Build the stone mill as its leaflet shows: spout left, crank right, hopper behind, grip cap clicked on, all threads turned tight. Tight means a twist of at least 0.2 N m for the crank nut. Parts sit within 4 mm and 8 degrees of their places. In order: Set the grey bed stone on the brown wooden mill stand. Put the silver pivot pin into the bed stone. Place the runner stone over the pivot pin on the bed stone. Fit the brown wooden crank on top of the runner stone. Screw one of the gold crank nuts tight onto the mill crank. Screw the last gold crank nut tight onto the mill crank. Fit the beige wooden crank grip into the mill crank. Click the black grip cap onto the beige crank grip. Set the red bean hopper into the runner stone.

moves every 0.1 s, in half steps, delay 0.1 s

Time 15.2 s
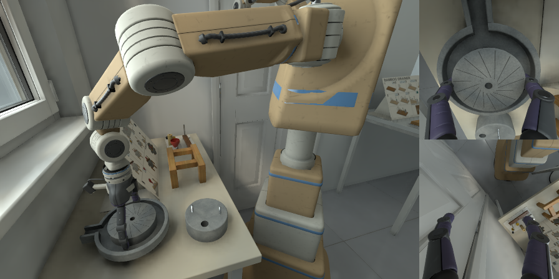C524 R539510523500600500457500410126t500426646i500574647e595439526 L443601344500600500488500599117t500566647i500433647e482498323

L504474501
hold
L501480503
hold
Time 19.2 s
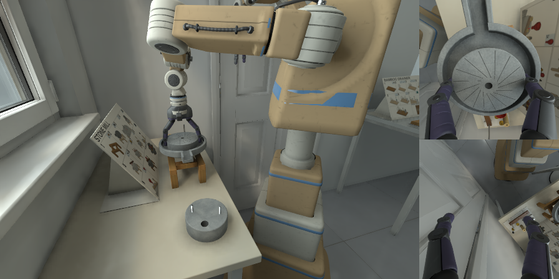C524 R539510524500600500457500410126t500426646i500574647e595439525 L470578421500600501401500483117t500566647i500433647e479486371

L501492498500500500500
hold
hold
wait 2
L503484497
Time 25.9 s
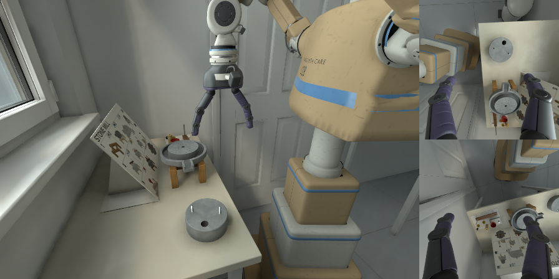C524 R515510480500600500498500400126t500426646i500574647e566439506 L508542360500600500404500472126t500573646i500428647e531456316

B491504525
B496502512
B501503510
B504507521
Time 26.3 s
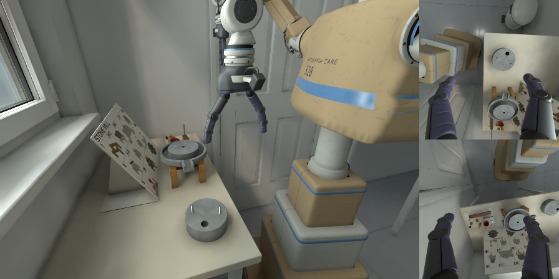C524 R513510473500600500504500400126t500426646i500574647e561439501 L514542353500600500406500465126t500573646i500428647e542456309

B505511537
B507515550
B509518561
B509520569
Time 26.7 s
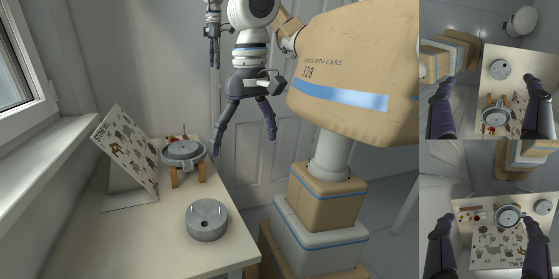C524 R500510452500600500519500402126t500426646i500574647e543439486 L519542333500600500412500452126t500573646i500428647e553456293

B509521571
B509522572
B509520569
B508518563
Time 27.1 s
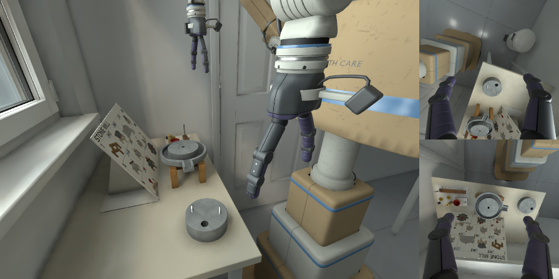C524 R487510420500600500540500408126t500426646i500574647e522439463 L531542307500600500424500435126t500573646i500428647e573456276

B507515552
B506512539
B503508524
hold
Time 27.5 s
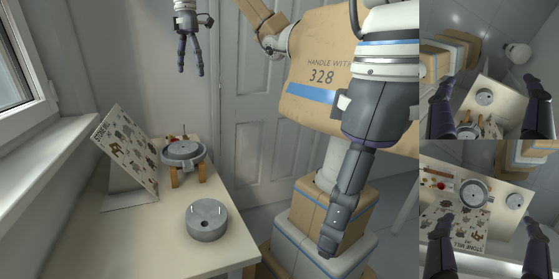C524 R484510401500600500550500413126t500426646i500574647e514439449 L540542294500600500432500426126t500573646i500428647e584456269

hold
hold
hold
hold
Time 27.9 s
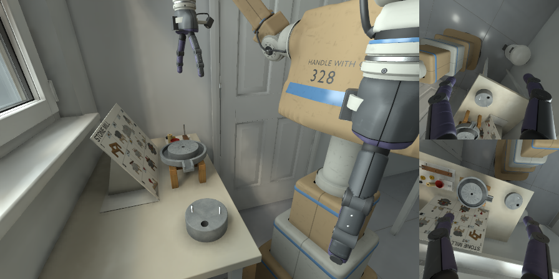C524 R483510400500600500551500414126t500426646i500574647e513439447 L541542294500600500433500426126t500573646i500428647e586456267

hold
hold
hold
hold
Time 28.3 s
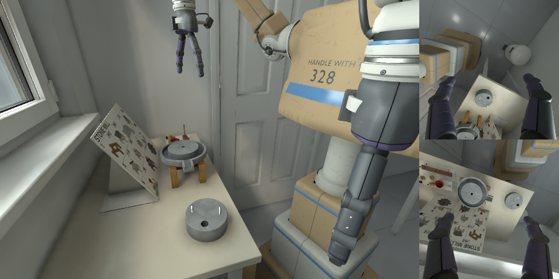C524 R483510400500600500551500414126t500426646i500574647e513439447 L541542293500600500433500426126t500573646i500428647e586456268

hold
hold
R503496503
R501492509497504501500
R497488516497506503500
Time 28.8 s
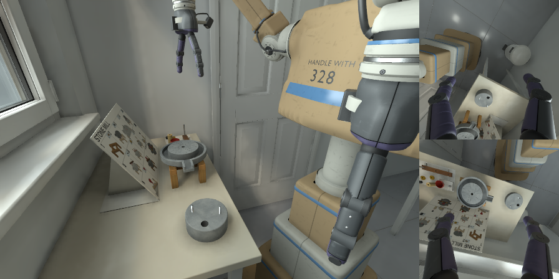C524 R483510401500600499550499413126t500426646i500574647e513439448 L541542293500600500433500426126t500573646i500428647e586456268

R494486523495510502500e510498519
R493484531493512502500e515496529
R492480540490514503500e518498538
R492478546488518504500e521502548
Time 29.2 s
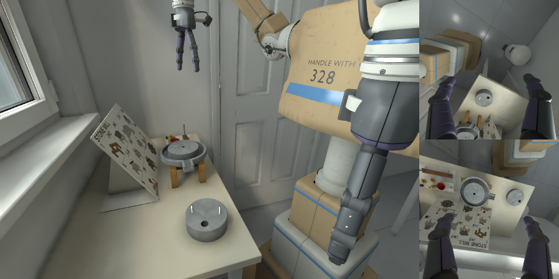C524 R481507406498600495543496410126t500426646i500574647e516439452 L541542293500600500433500426126t500573646i500428647e586456268

R495480551486520504500e525508554
R498482554483520500500e526512558
R500486553479520499500e528520563
R503490552477522498500e530528566
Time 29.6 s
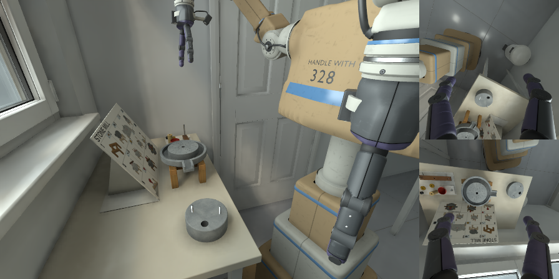C524 R479504418495598481528483406126t500426646i500574647e523442469 L541542294500600500433500426126t500573646i500428647e586456268

R506496549476520496500e527536567
R510504544470518494500e526546569
R514512533469514493500e523556566
R519516517467510490500e517566559
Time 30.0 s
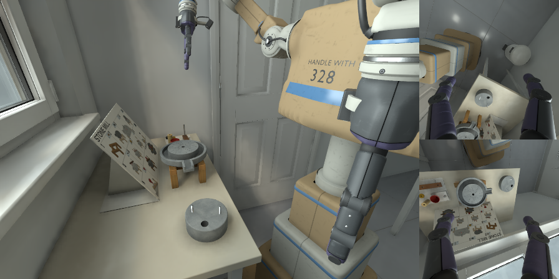C524 R481505427496592460514461409126t500426646i500574647e530453485 L541542294500600500433500426126t500573646i500428647e586456268

R521520501465506490500e507574551
R522522487464500487500e497582544
R524522468462492487500e487584531
R528522452464486487500e476588519
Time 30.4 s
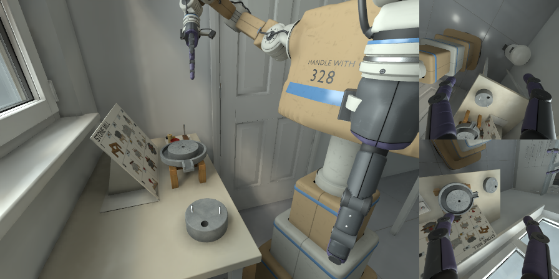C524 R484509426502580439509440421126t500426646i500574647e531466494 L541542294500600500433500426126t500573646i500428647e586456267

R528530446470482489500e466584505
R526544445477476492500e458576493
R521554446485472499500e451564483
R523558442490470503500e448556473
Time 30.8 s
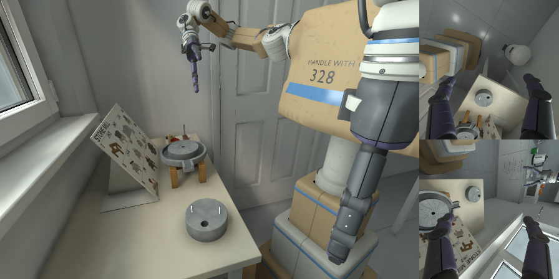C524 R489517414517565426515424436126t500426646i500574647e524483496 L541542294500600500433500426126t500573646i500428647e586456267

R527552437495468507500e444546465
R531548437499464508500e440536455
R535542438502462511500e441516451
R532538446507462515500e445498446
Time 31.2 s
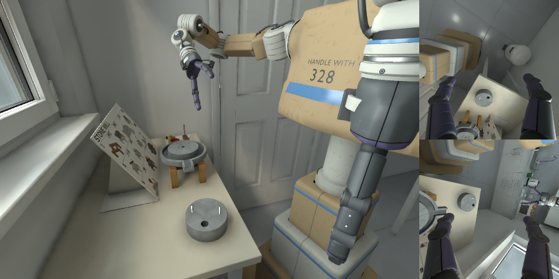C524 R494528401533564431534424445126t500426646i500574647e513493489 L541542294500600500433500426126t500573646i500428647e586455267

R527540459512464521500e453486447
R513544475514466526500e457478453
R500548489515468529500e465472456
R489546502517472529500e474466461
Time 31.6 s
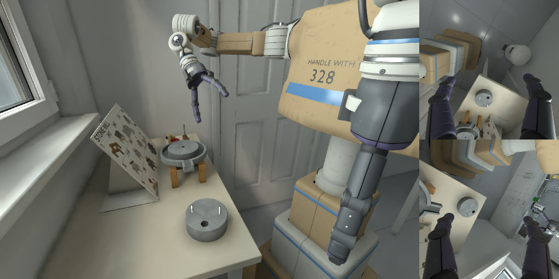C524 R498540393538577449563438453126t500426646i500574647e501489476 L541542294500600500433500426126t500573646i500428647e586456268

R481544512518474532500e480462465
R476538521521476531500e484458467
R473532529522476529500e487458470
R468524535522478529500e492460474
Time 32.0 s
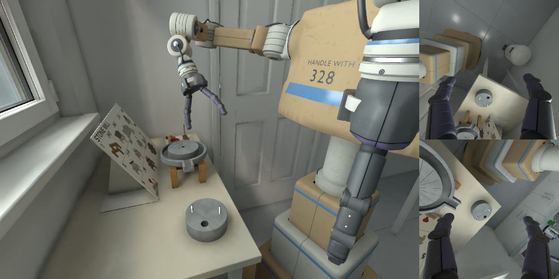C524 R493548397529589465581457459126t500426646i500574647e498483471 L541542294500600500433500426126t500573646i500428647e586456268

R466518541522480527500e496458475
R466512543523482525500e498458476
R466506543522484523500e499462478
R468500542520486522500e502466482
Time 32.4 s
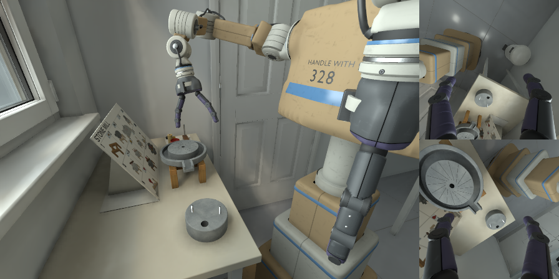C524 R484553406516597482592479467126t500426646i500574647e498475466 L541542294500600500433500426126t500573646i500428647e586456268

R471496541517488519500e503468484
R475494536515490516500e505470487
R479494531512494513500e503476486
R485494524511496510500e502484488
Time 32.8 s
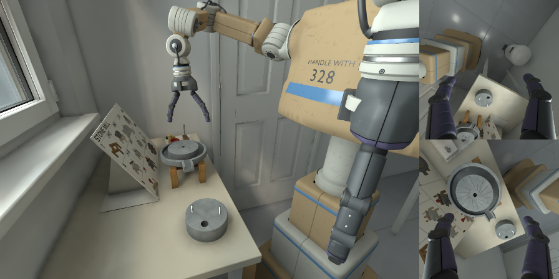C524 R477553416504600496596495474126t500426646i500574647e499467464 L541542294500600500433500426126t500573646i500428647e586456268

R490492518508496507500e501486490
R496494511505498504500
hold
hold
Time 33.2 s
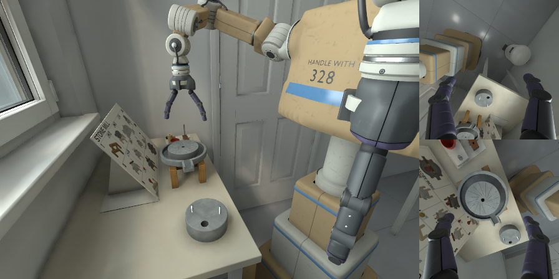C524 R475552419500600500597500475126t500426646i500574647e500465464 L540542294500600500433500426126t500573646i500428647e586456268

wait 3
R503496497
hold
hold
R504496499
hold
Rt500503500i500497500
R499502508t500512500i500488500
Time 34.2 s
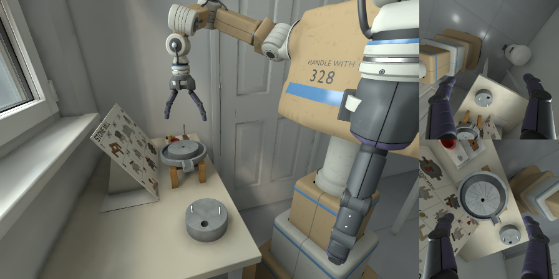C524 R475552419500600500597500475126t500426646i500574647e500465463 L541542294500600500433500426126t500573646i500428647e586456268

R493512519
R484528539t500510500i500489500
R477542558t500507500i500490500e500542530
R469554574t500506500i500489500e502554537
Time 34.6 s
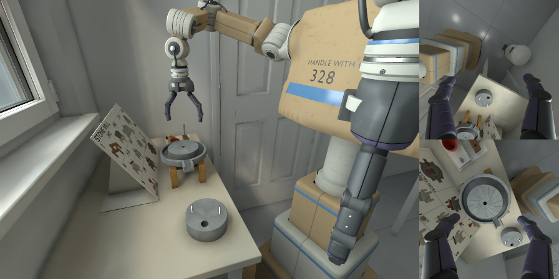C524 R472557425501600500597499475105t500439646i500560647e500471468 L541542293500600500433500426126t500573646i500428647e586456268

R465562581501498503500t500505500i500489500e504556536
R464566583t500506500i500489500e504556529
R464568583t500507500i500489500e503556522
R465568581t500508500i500489500e501556515
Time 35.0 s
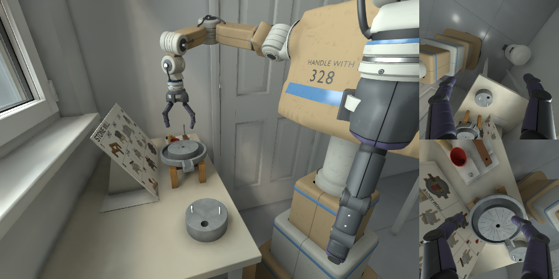C524 R465569440501600500597499476087t500445646i500549647e501480474 L540542294500600500433500426126t500573646i500428647e586456268

R465572581t500508500i500489500e497552503
R468572573t500508500i500488500e493546495
R472568560t500508500i500488500e489544490
R484552539t500507500i500487500
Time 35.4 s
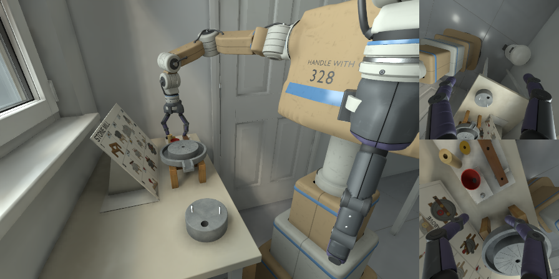C524 R457585457501600500597499476065t500455647i500536647e501491476 L541542294500600500433500426126t500573646i500428647e586456267

R493536519t500511500i500489500
R499516504t500512500i500494500
R502504501t500512500i500496500
R503498499t500507499i500496499
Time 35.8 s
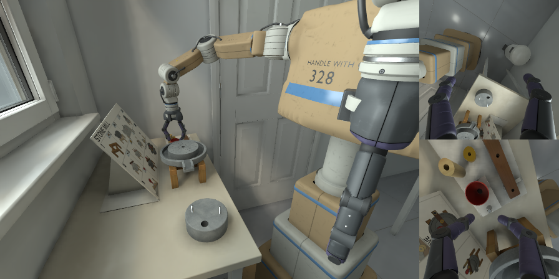C524 R454594463500600500597500476040t500467647i500523647e500495474 L540542294500600500433500426126t500573646i500428647e587456267

Rt500509497i500484495
Rt500504499i500498499
Rt500510497i500487495
R503500499t500501501i500507502
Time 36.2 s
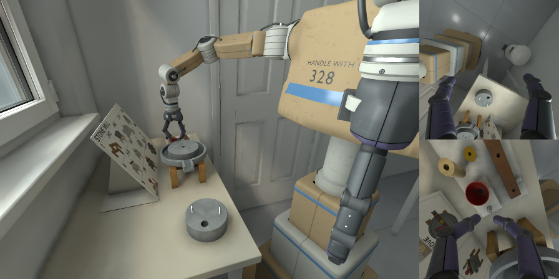C524 R454594463500600500597500476020t500477645i500514644e500495474 L540542294500600500433500426126t500573646i500428647e586456267

R505512498500502500500i500507502
R505526498t500497502
R505538498
R504542499
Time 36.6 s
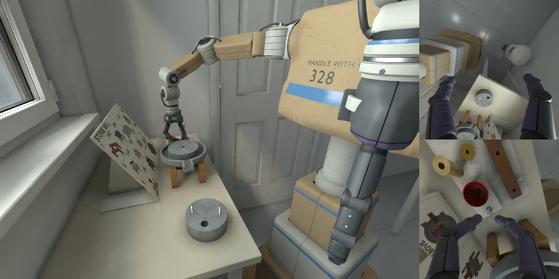C524 R454598462500600500597500475024t500479645i500519646e499497473 L541542294500600500433500426126t500573646i500428647e586456267

R504532499
R504518499
hold
R503498499
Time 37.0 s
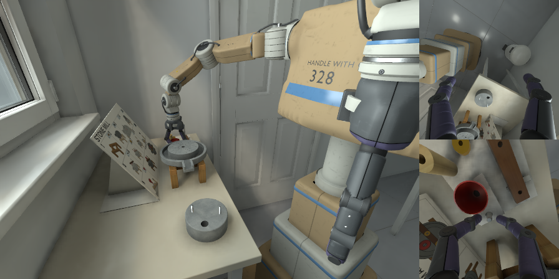C524 R455605462500600500597500475026t500478646i500521646e498501471 L540542294500600500433500426126t500573646i500428647e586456267

hold
hold
Rt500505500i500495500
hold
R504496501t500505500
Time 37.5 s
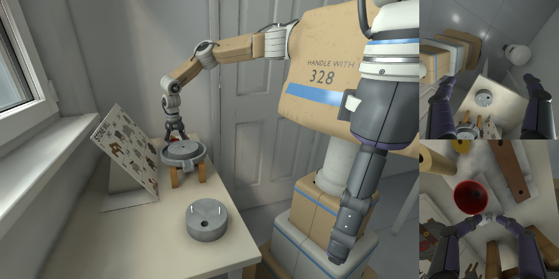C524 R455606462500600500597500475022t500481646i500519647e498501471 L540542294500600500433500426126t500573646i500428647e586456267

Rt500505500i500495500
Rt500505500i500495500
Rt500505500i500495500
Rt500505500i500495500
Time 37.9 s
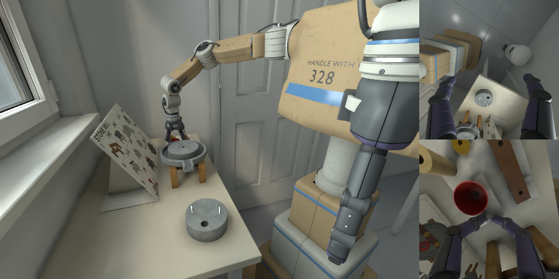C524 R455606463500600500597500475010t500487646i500513647e498501471 L541542294500600500433500426126t500573646i500428647e586456267

Rt500502499i500497499
Rt500505497i500491496
Rt500509496i500485493
R503490499t500510495i500484492
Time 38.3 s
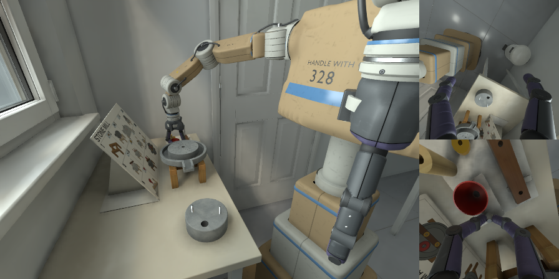C524 R455606463500600500597500475008t500488646i500512646e498501471 L540542294500600500433500426126t500573646i500428647e586456267

R503476499t500510496i500485493
R505454498t500510496
R507422492500502500500
R511398481
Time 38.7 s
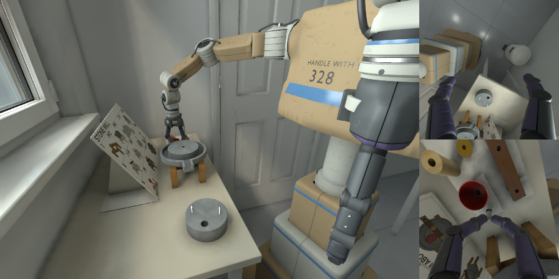C524 R455599462500600500597500475007t500488645i500512646e499499473 L540542294500600500433500426126t500573646i500428647e586456267

R518390462
R527398437
R533416414501502498500
R539438397e480464467
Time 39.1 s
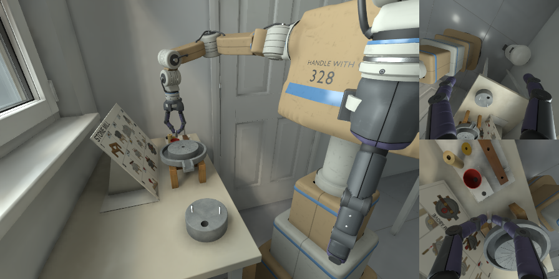C524 R458578452499600500597501474007t500488646i500512646e502491478 L541542294500600500433500426126t500573646i500428647e586456267

R544456388501502498500e473462456
R543468390e470462447
R540482400499502497500e470472442
R533494420
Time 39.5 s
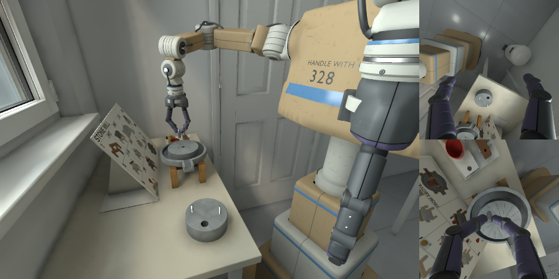C524 R466570429499600501596501473007t500488646i500512646e498484471 L541542293500600500433500426126t500573646i500428647e586456268

R522508455499502497500
R511514481
R506510496
hold
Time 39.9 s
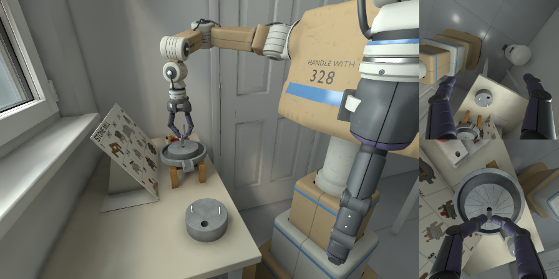C524 R470572421500600500596500472007t500488646i500512646e495483464 L540542294500600500433500426126t500573646i500428647e586456268

R504496499
hold
hold
R502502501
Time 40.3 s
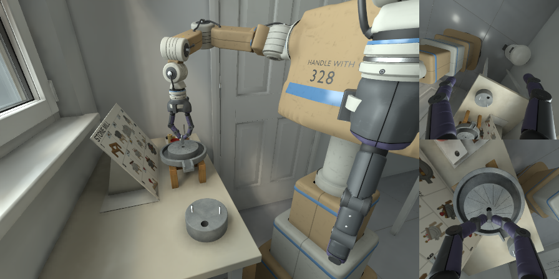C524 R470572421500600500596500472007t500488646i500512646e494483464 L541542294500600500433500426126t500573646i500428647e586456268

R501508503
R503510503
R504510501
R503510499
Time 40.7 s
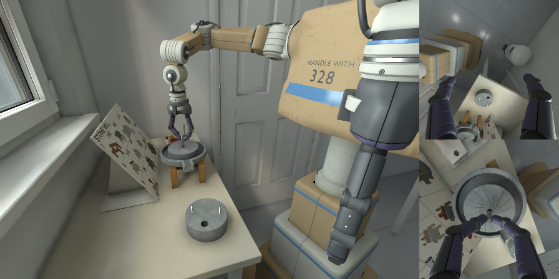C524 R470575421500600500596500472007t500488646i500512646e494484464 L540542294500600500433500426126t500573646i500428647e586456268

R503508499
R504504499
hold
hold
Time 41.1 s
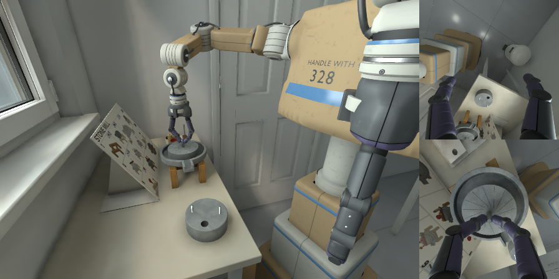C524 R470577421500600500596500472007t500488646i500512646e494485463 L541542294500600500433500426126t500573646i500428647e586456268

hold
R503504499
R503514499
R502516501
R502510501
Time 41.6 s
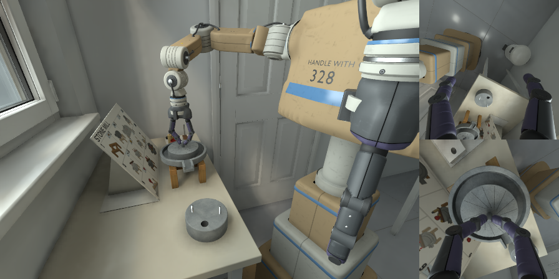C524 R470579421500600500596500472007t500488646i500512646e494486463 L541542294500600500433500426126t500573646i500428647e586456268

R503504499
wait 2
R504496499
Rt500508497i500489496
Rt500503499i500496499
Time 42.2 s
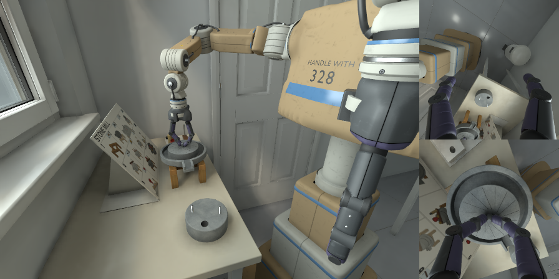C524 R470580421500600500596500472007t500488646i500512646e494487463 L541542294500600500433500426126t500573646i500428647e586456268

Rt500499500i500501500
Rt500497500i500503500
Rt500495500i500505500
Rt500491500i500508500
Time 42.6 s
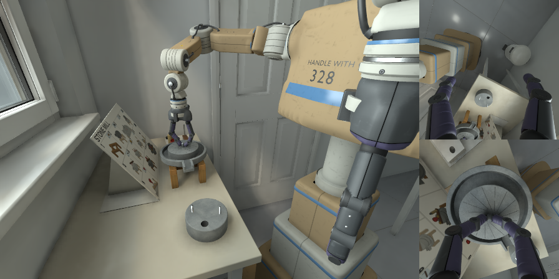C524 R470580421500600500596500472011t500487646i500514647e494487463 L541542294500600500433500426126t500573646i500428647e586456268

Rt500493500i500506500
hold
hold
hold
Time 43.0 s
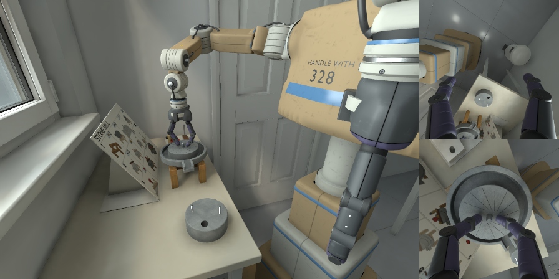C524 R470580421500600500596500472026t500478646i500521646e494487463 L541542294500600500433500426126t500573646i500428647e586456268

R503494499
R503486499
R503478499
R504474499
R504476501
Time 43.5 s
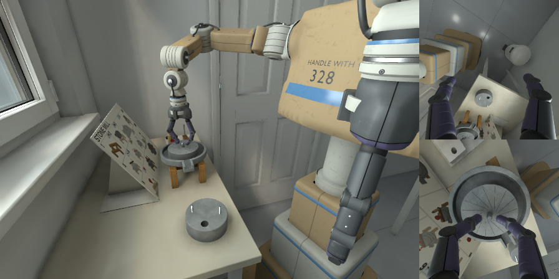C524 R470578421500600500596500472026t500478646i500521646e494486463 L540542294500600500433500426126t500573646i500428647e586456268

R502484501
hold
hold
hold
R507498492500494500500t500494500i500507500
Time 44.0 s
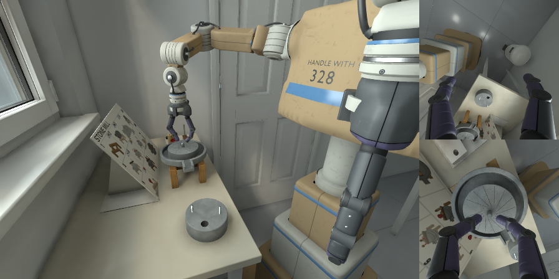C524 R469575421500600500596500472026t500478646i500521646e494485464 L540542294500600500433500426126t500573646i500428647e586456268

R511500481500486500500t500482500i500518500
R515504463500474500500t500471500i500529500
R521508446500460500500t500464500i500536500
R529514425500446500500t500462499i500535500e477494432
